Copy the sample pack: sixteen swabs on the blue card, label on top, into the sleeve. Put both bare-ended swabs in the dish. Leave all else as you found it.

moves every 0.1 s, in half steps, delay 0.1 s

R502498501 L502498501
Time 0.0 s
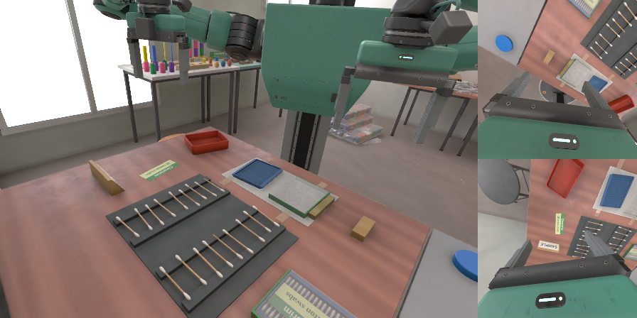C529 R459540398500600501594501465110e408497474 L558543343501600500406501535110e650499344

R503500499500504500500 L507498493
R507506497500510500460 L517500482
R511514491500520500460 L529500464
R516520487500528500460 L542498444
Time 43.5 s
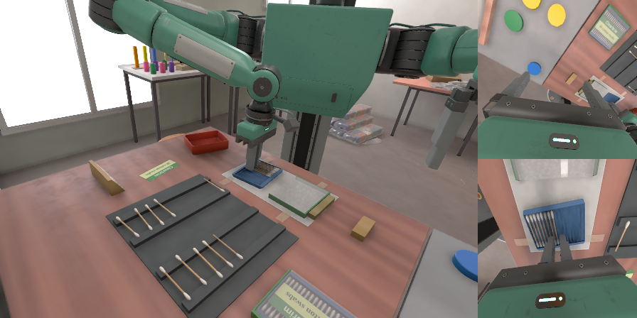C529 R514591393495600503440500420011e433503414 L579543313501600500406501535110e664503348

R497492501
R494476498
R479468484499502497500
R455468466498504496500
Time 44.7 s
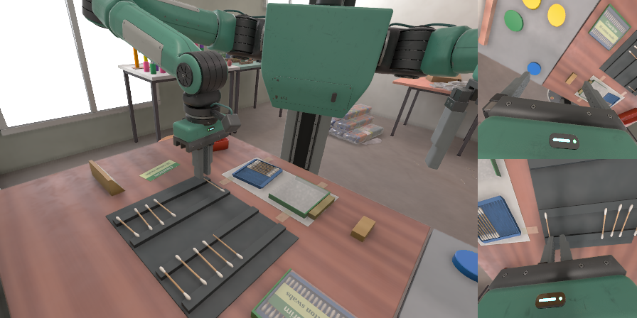C529 R483584367499600502435501424011e422502430 L579543313501600500406501535110e664503348

R431508445497502501500
R434512447497502501500e502510494
R447516458498502499500
R465516472
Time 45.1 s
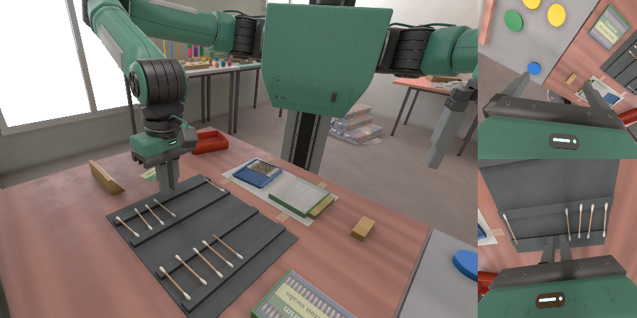C529 R468587355500600501434501425011e421505431 L579543313501600500406501535110e664503348

R481516485
R493516496
R500512500
hold
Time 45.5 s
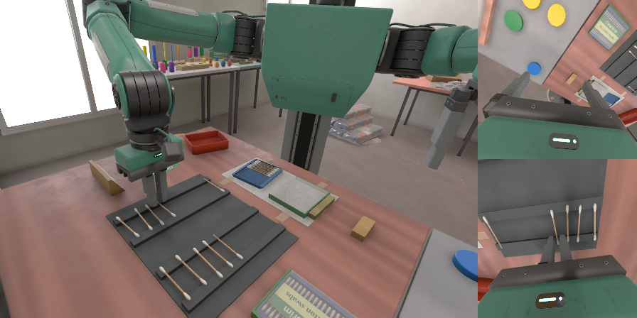C529 R464591352500600501434501425011e421507430 L579543313501600500406501535110e664503348

hold
R501498503
hold
R501498503499500502497
hold
R502498501500500500497
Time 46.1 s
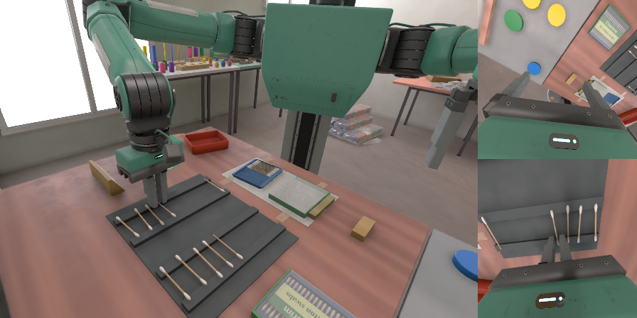C529 R465591352499600501434500425006e421507430 L579543313501600500406501535110e664503348

hold
hold
R499498502
R502490504
R507474507500500500509
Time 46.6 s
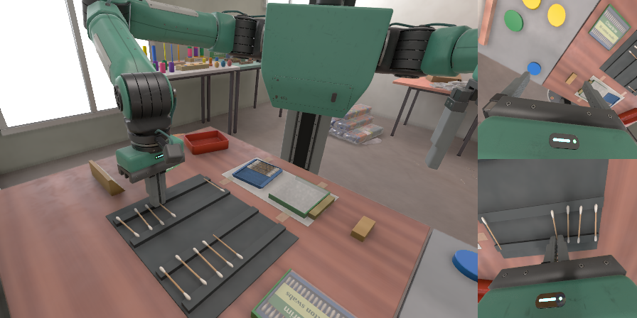C529 R465591352499600501434500425003e421507430 L579543313501600500406501535110e664503348

R526466522502498501500
R553470547503496502500
R574478563501494503500e506478499
R582486568501494503500
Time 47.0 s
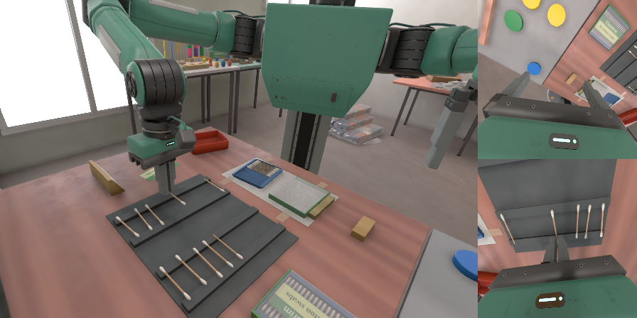C529 R471586357499600502435500424004e421504431 L579543313501600500406501535110e664503348

R584494569503496502500
R584500569
R585502568503498499500
R584504569502496501500e525492466
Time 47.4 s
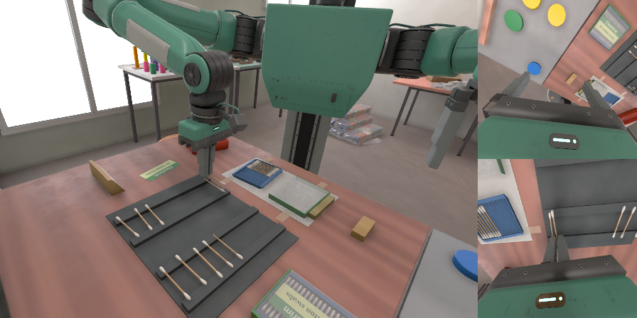C529 R489584372497600502438500422004e423501429 L579543313501600500406501535110e664503348

R580510567502496501500e531490460
R577514565
R561518552
R542520535502498501500
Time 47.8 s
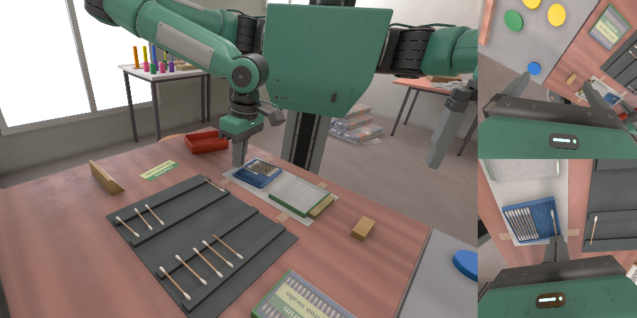C529 R507586387496600503439500420004e429499420 L579543313501600500406501535110e664503348

R523520520
R509518508
R501514503
R499506502
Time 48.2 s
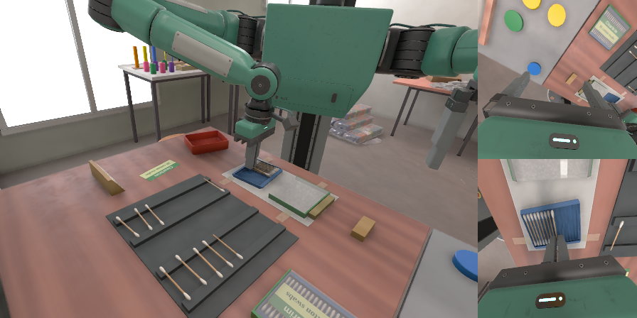C529 R513590391495600504440500420004e433502415 L579543313501600500406501535110e663503348

hold
hold
R499498502498500499510
R499498502498500499506
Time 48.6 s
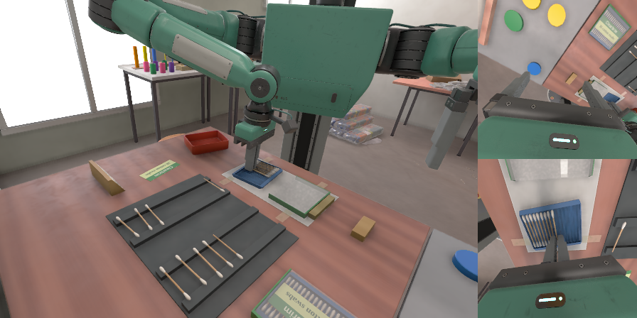C529 R513591391495600504440500420004e433503415 L579543313501600500406501535110e664503348

hold
hold
R499490502
R494476498500502500500
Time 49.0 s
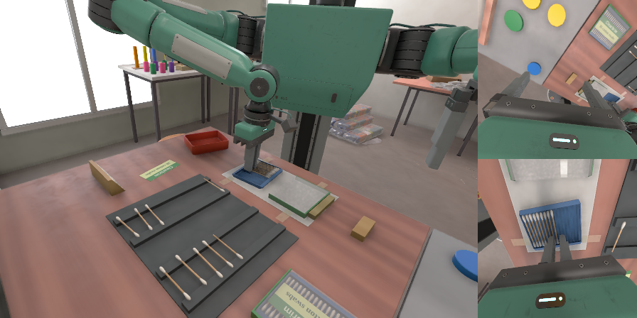C529 R513591391496600503440500420010e433503415 L579543313501600500406501535110e664503348

R478468483498506499500
R453468462499510497500
R434474447499510497500e467492543
R429484441498510499500e474494536
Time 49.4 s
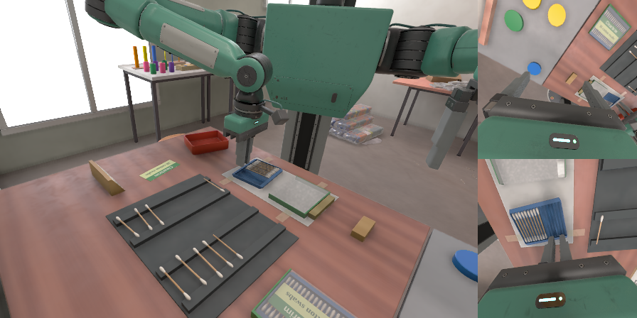C529 R506585385497600503436501423010e429500421 L579543313501600500406501535110e664503348

R427492440498508499500
R426496437498506499500
R425498436496506499500
R425500439496506499500
